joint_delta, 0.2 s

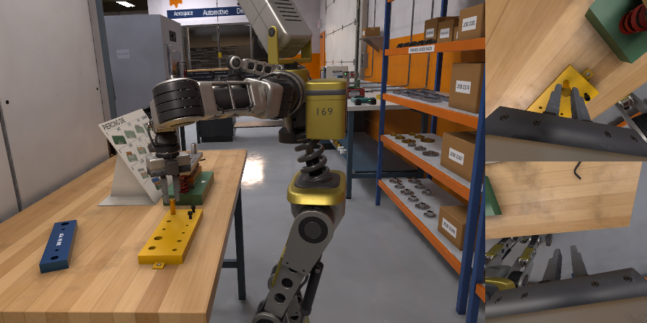R joints 123 85 -106 116 100 -104 12, 337 -385 1083, 0 0 -100, 34 -94 0, 18. L joints 102 68 -117 128 84 -75 12, 337 261 931, 0 0 -100, -74 -67 0, 19. Torso joints 445. Base. Camera -141 1141 1283, 28 -93 -25, -96 -28 -4

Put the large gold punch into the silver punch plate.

R500501500500500500500500 L518506515507523477496481 B500500500
